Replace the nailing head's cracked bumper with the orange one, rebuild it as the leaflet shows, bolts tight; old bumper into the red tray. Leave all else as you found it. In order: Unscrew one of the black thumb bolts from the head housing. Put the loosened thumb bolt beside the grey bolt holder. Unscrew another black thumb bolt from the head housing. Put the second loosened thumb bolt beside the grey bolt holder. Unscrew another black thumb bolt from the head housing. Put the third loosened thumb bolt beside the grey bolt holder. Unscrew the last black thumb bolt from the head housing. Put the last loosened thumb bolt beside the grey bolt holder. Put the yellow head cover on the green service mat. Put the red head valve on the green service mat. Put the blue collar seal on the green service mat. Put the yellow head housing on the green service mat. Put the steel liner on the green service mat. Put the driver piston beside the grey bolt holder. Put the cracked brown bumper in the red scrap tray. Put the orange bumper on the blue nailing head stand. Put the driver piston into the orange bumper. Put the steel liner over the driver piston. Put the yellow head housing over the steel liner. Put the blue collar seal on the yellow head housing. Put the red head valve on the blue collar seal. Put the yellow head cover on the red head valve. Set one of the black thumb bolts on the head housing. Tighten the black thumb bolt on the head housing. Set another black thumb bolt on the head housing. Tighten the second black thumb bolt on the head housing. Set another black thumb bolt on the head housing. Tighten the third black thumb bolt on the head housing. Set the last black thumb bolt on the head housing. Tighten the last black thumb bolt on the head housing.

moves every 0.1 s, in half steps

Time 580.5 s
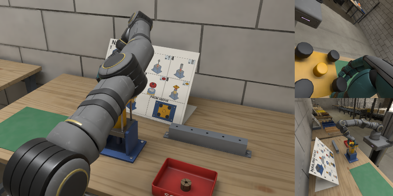C528 R476599452500600500408500461030t512518604i521561605m505561605e492564389

R502498499500502500500t501505500i499496500m500495500
R502498499500508500500i500496500
R501498497500516500500t500504500i500496500m500495500
R502498499500538500500t500500499i501500500m500499500
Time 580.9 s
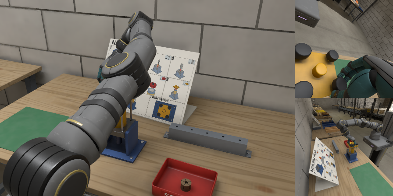C528 R476599452500600500406500466023t512521605i520557605m505556606e494563387

R502498499500564500500t501506499i499498500m500497499e578466440
R502498499500594500500t502513497i499496499m500495498
R502498499500618500500t502517496i499493498m500493497
R501498497501634502500
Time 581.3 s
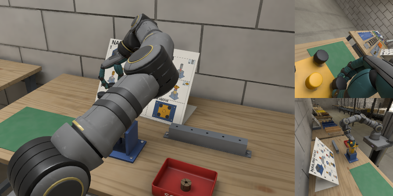C528 R476599452501600499402501521021t512523604i520557605m505556605e507555375

R499498498501640502500t502516495i499491498m500492497
R499498498501640502500
R499500498501640502500
R499502498500638500500t504517495
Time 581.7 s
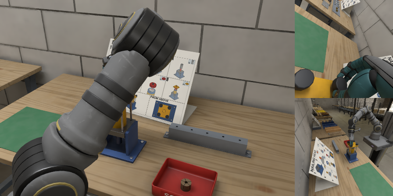C528 R476599452500600499450501587020t511523604i520556605m506555605e505535358

R499504498502636499500
R499500498502628499500
R499498498503622501500
R500498500503622501500
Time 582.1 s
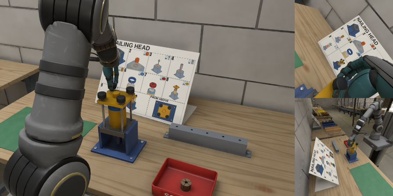C528 R476599452499600498523502597020t511523604i521556605m506556605e479522354

R500498500502630499500e444506535
R501498502502636496500
R501498502502640496500t505516495
R501498502501640494500
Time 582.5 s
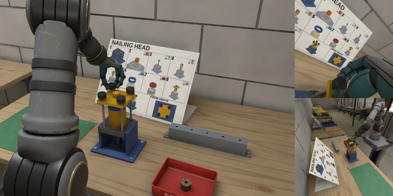C528 R476599452499600500586501551020t513523604i521556605m506555605e471524362

R501498502501640497500
R501500502499640498500
R501500502499640498500
R501500502499630498500
